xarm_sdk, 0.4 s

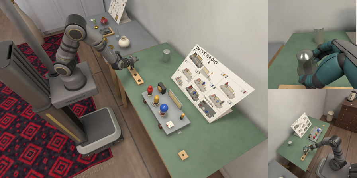R 503 43 137, 20 74 -64, 97 -26 0, 35, tips 12 15 104, 20 62 105, 5 64 105. Base. Camera 220 -697 835, 21 55 -81, 91 -42 -5
arm.set_servo_cartesian([502.7, 42.8, 136.6, -180.0, -50.1, 75.0])
arm.set_gripper_position(371)
arm.move_thumb(12.5, 15.1, 104.3)
arm.move_index(19.9, 61.6, 104.9)
arm.move_middle(4.7, 64.1, 104.9)
base.move(0.0, 0.0, 0.0)

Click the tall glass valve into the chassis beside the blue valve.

arm.set_servo_cartesian([510.9, -45.4, 194.3, -179.9, -50.1, 64.3])
arm.set_gripper_position(218)
arm.move_thumb(14.5, 37.2, 99.3)
arm.move_index(18.4, 51.1, 102.8)
arm.move_middle(4.9, 53.1, 102.0)
